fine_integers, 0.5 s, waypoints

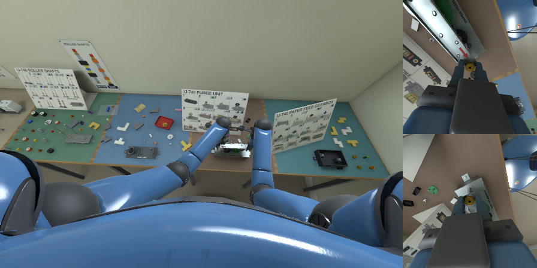R 488 -272 918, 0 0 -100, -95 30 0, 28. L 491 -85 918, 0 0 -100, -70 72 0, 28. Base. Camera 97 3 1726, 50 2 -87, 5 -100 0
48823,-27179,91766,18572,-25314,16,2848,49105,-8480,91778,-11834,29096,-53,2807,0,0,0

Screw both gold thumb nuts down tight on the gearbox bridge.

48810,-27188,91709,29050,-11933,37,2848,49079,-8409,91802,-25250,18651,-49,2806,14,16,2
